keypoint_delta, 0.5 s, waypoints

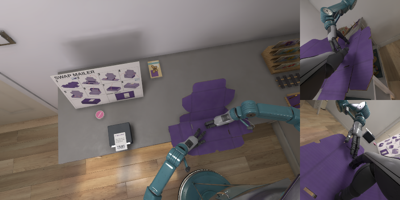R 384 997 232, -1 100 1, -98 -1 -18, 85, tips 16 -4 124, 21 96 126, 5 95 124. L 239 1027 135, 17 97 16, -71 23 -66, 21, tips 55 -104 74, 27 -144 96, -4 -136 117. Base. Camera 1812, 0 93 36, 100 0 0

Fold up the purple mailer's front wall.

R501512501499500498508502500t499503500i501500500m498504502 L448509413526498508541485496t500500500i500501501m507492495 B500500500
